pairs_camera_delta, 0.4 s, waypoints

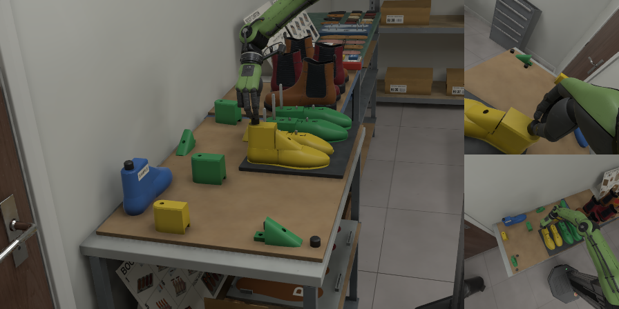R 64 -118 1656, 9 92 38, -30 39 -87, 6, tips 15 36 124, 24 57 125, 7 57 125, -10 40 66. Base. Camera 746, -7 -91 -41

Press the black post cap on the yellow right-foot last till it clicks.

position x=+2 y=+4 z=+4 grip=+1 thumb thumb_x=+0 thumb_y=+0 thumb_z=+0 index index_x=+0 index_y=+0 index_z=+1 middle middle_x=+0 middle_y=+0 middle_z=+0 ring ring_x=+0 ring_y=+0 ring_z=-1 | base forward=+0 left=+0 turn_left=+0.1
